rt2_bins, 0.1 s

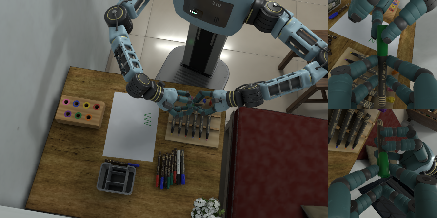R 517 111 209, -23 82 -53, -64 28 71, 10, tips 18 -11 129, 19 15 131, -19 4 127, -19 -4 127. L 468 129 162, 27 -76 -59, -78 -54 33, 6, tips 18 11 129, 19 -12 130, -19 -11 130, -19 11 130. Base. Camera 957 171 1235, -36 -13 -93, -44 90 4

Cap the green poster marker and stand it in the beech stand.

0 130 127 130 128 128 128 255 128 128 128 128 128 128 128 128 128 128 128 128 128 128 128 128 128 128 255 128 128 128 128 128 128 128 128 128 128 128 128 128 128 128
